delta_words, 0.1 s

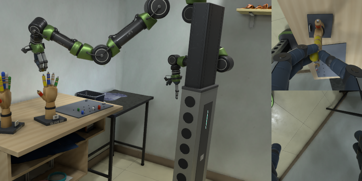R 298 419 1941, -4 87 49, -35 -48 81, 126, tips 0 -75 146, 12 74 147, -12 74 147. L -499 243 1471, 17 98 9, -69 5 73, 3, tips 0 10 145, 12 -6 145, -12 -13 146. Base. Camera 552, 1 22 98, 100 -7 0

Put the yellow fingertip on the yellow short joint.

R right 0i500500500m500500500 L left 1 down 8 away 6 tipnear 5 cw 1 tipright 1 close 3t500495498i500500500m500510496 B500500500
